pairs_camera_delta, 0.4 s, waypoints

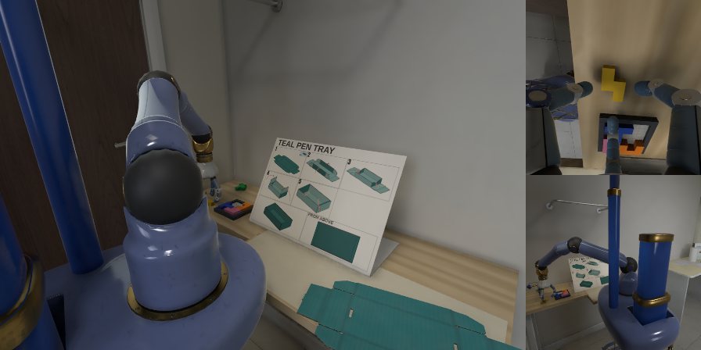R -208 89 1039, 3 95 32, 93 -15 35, 63, tips 0 -39 142, 34 20 141, -35 19 141. Base. Camera 439, -3 -95 -32

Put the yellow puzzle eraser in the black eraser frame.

position x=+2 y=+15 z=+6 rotation rx=-0.1 ry=+0.4 rz=+0.0 grip=-10 thumb thumb_x=+0 thumb_y=+5 thumb_z=-6 index index_x=-6 index_y=-3 index_z=-7 middle middle_x=+6 middle_y=-3 middle_z=-7
